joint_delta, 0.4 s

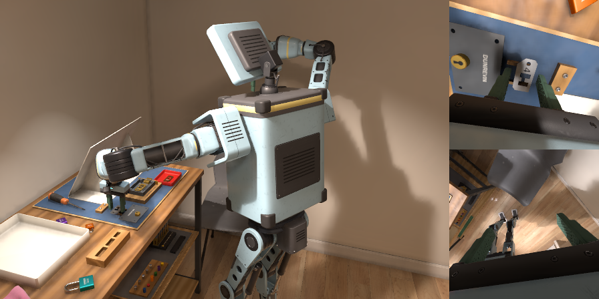R joints -16 137 32 92 131 -86 24, 436 -362 1259, 0 0 -100, 0 -100 0, 110. L joints 66 82 -80 101 -100 67 -34, 356 504 881, 1 0 -100, 82 58 1, 45. Torso joints 508. Base. Camera -921 972 1728, 71 -58 -40, -62 -79 3

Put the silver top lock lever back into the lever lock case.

L500500500500500500500455 B500500500
